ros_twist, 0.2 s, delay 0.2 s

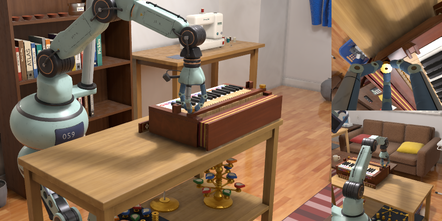R 581 141 141, 0 0 -100, -43 90 0, 20, tips 0 -19 146, 16 8 146, -15 9 146. Base. Camera 1548 -1010 602, -66 69 -30, 73 69 -1

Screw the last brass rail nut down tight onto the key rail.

twist: {linear: {x: 0.004, y: -0.004, z: 0.000}, angular: {x: 0.00, y: 0.00, z: -2.27}}
gripper: {position: 0.005}
thumb: {thumb_x: 0.000, thumb_y: 0.000, thumb_z: 0.000}
index: {index_x: -0.004, index_y: 0.005, index_z: -0.003}
middle: {middle_x: -0.007, middle_y: -0.004, middle_z: 0.000}
cmd_vel: {linear: {x: 0.000, y: 0.000}, angular: {z: 0.00}}
